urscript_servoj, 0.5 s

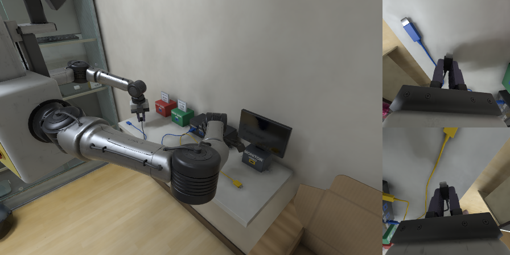R joints 104 87 -116 111 -94 79 -85, 391 -503 78, 0 0 -100, -94 -34 0, 15. L joints 86 16 -100 92 86 -79 124, 513 6 51, 0 0 -100, 74 -67 0, 15. Torso joints 360. Base. Camera -193 -780 637, 71 46 -53, 54 -84 0
servoj([1.8195, 1.5222, -2.0255, 1.9453, -1.6349, 1.3750, -1.4874]) # right
rq_move(215) # right
servoj([1.5037, 0.2799, -1.7453, 1.5977, 1.5007, -1.3828, 2.1632]) # left
rq_move(215) # left
set_torso([0.360])
set_base([0.000, 0.000, 0.0000])

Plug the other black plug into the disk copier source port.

servoj([1.8210, 1.3133, -2.0644, 1.9343, -1.6028, 1.3096, -1.6542]) # right
rq_move(255) # right
servoj([1.4975, 0.2564, -1.7328, 1.4436, 1.5237, -1.3870, 1.6553]) # left
rq_move(255) # left
set_base([0.000, 0.000, 0.0003])
